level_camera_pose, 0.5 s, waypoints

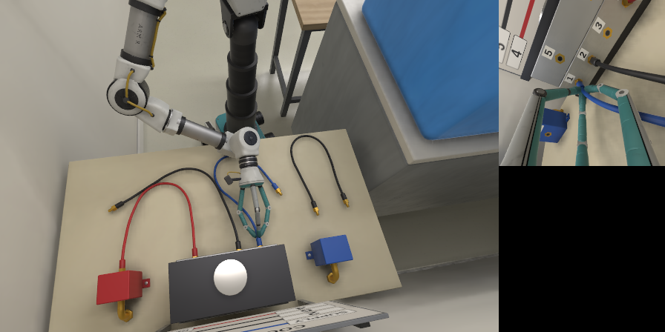R 65 805 131, 16 25 -96, -3 97 25, 3, tips 0 -7 198, 9 7 199, -4 4 197. Base. Camera 1716, 4 91 40, 100 -5 0
R516701283516525404497597525003t500500500i500500500m500500500 B500500500

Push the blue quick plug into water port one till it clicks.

R516701282515524404497597524023t500489501i506502500m488505502
